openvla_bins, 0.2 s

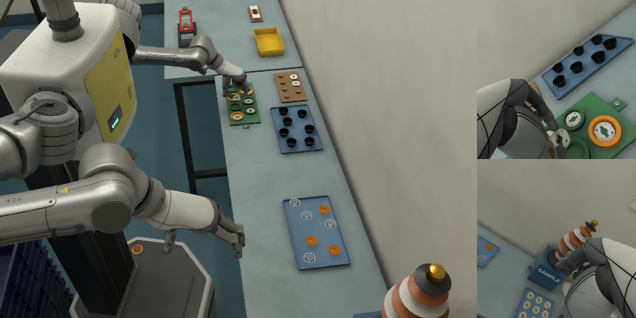R -65 148 812, 8 70 71, 100 -7 -4, 104, tips 9 -10 133, 25 112 135, 7 113 135, -11 113 131. L -7 -233 1727, 9 75 66, -100 5 7, 12, tips 16 -31 122, 18 -70 124, 7 -48 70, -11 -46 62. Base. Camera 1920, -3 -70 -71

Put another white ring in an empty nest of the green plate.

128 128 128 128 128 128 255 128 128 128 128 128 128 128 128 128 128 128 128 125 137 135 129 128 127 0 128 129 129 128 127 128 128 128 128 128 128 128 128 128 128
